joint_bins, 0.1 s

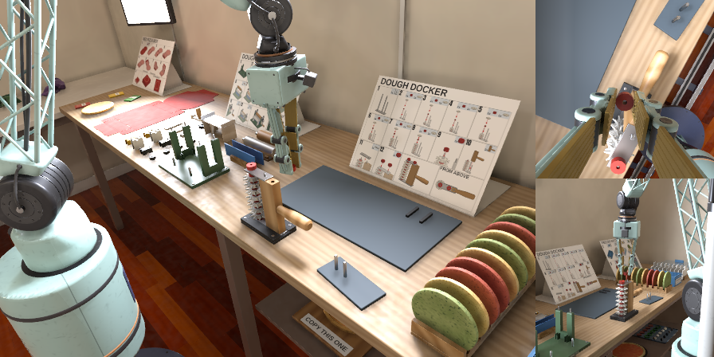R joints 34 17 118 -1 45 -141, 528 -343 211, 1 -2 -100, -96 -29 -1, 25. Torso joints 88. Camera -23 -1017 672, 50 71 -50, 76 -63 -13

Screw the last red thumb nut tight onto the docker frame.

125 124 134 127 126 113 22 128
